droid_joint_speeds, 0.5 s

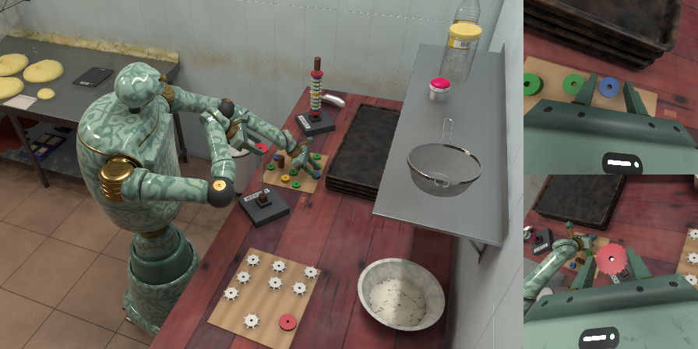R joints 90 7 -76 116 86 -127 -49, 460 65 1132, 71 21 -68, 21 -97 -8, 54. L joints 59 35 -69 65 54 -39 -142, 682 269 838, 69 -14 -71, -20 -98 0, 48. Torso joints 347. Base. Camera 614 -1205 2120, -9 75 -66, 100 8 -4

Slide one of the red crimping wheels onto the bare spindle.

[-0.04, 0.01, -0.03, 0.02, -0.05, 0.02, -0.01, 0.54, -0.02, -0.03, -0.01, -0.06, -0.02, 0.06, -0.03, 0.57, 0.000, 0.000, 0.000, 0.000]
